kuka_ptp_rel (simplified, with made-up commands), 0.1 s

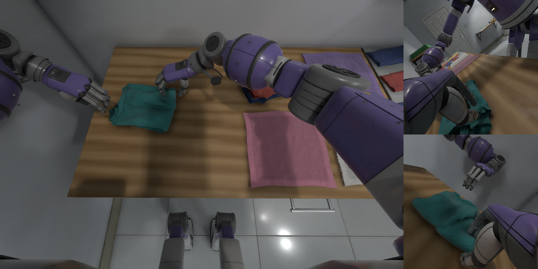R joints 88 11 -79 55 117 -50 -75, 533 109 783, -2 29 -96, -7 95 29, 40, tips 15 19 124, 21 74 125, 4 74 125, -13 75 122. L joints 58 52 -21 73 106 -102 -97, 433 314 838, -6 -25 -97, 21 94 -26, 8, tips 15 -36 124, 21 -58 125, 4 -59 126, -13 -59 121. Torso joints 405. Base. Head 0 66. Camera 154 0 1261, 41 0 -91, 0 -100 0

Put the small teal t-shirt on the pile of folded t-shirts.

R: PTP_REL {A1 0.00, A2 0.03, A3 -0.01, A4 0.07, A5 -0.02, A6 0.03, A7 0.04}
R: GRIP(42.5)
L: PTP_REL {A1 -1.04, A2 0.66, A3 0.67, A4 1.49, A5 0.15, A6 1.38, A7 1.55}
L: GRIP(10.2)
L: SET_thumb({thumb_x 0.0, thumb_y 2.0, thumb_z -0.1})
L: SET_index({index_x 0.0, index_y -2.1, index_z 0.0})
L: SET_middle({middle_x 0.0, middle_y -1.0, middle_z 0.0})
L: SET_ring({ring_x 0.0, ring_y -2.1, ring_z 0.0})
